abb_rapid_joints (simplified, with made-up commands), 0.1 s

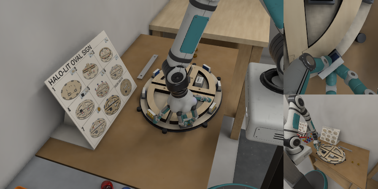R joints -10 27 136 -17 32 -95, 352 14 47, -21 -19 -96, -51 86 -6, 11, tips 0 -11 147, 112 -36 129, 9 12 147, -8 12 147, -112 -36 129. Torso joints 763. Base. Camera 292 849 786, 22 -77 -60, -96 -27 -1
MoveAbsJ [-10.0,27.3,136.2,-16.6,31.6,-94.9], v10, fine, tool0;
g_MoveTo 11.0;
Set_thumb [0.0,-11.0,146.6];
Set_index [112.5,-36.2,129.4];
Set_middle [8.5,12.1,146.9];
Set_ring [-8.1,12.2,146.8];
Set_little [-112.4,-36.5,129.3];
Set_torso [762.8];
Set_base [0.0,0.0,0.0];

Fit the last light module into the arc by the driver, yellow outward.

MoveAbsJ [-10.0,28.2,135.9,-16.9,30.9,-94.5], v40, fine, tool0;
g_MoveTo 0.0;
Set_thumb [0.0,-0.7,140.6];
Set_middle [4.6,4.1,142.2];
Set_ring [-3.7,4.0,141.8];
Set_little [-112.4,-36.5,129.2];
Set_base [0.1,0.1,0.0];
